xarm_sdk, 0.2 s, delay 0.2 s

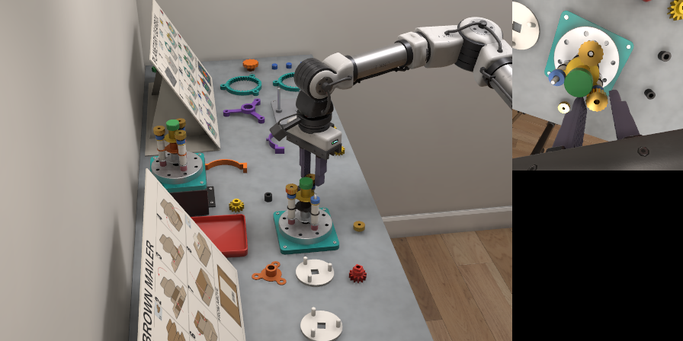R 655 -256 926, 0 0 -100, 59 -81 0, 29. Base. Camera 900 930 1740, -9 -83 -55, -99 12 -3
arm.set_servo_cartesian([654.9, -256.4, 926.3, 179.8, -0.1, 35.9])
arm.set_gripper_position(226)
base.move(0.0, 0.0, 0.0)

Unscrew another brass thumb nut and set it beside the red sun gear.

arm.set_servo_cartesian([654.1, -255.0, 926.0, 179.8, 0.0, 18.1])
arm.set_gripper_position(110)
base.move(-0.1, 0.0, 0.0)
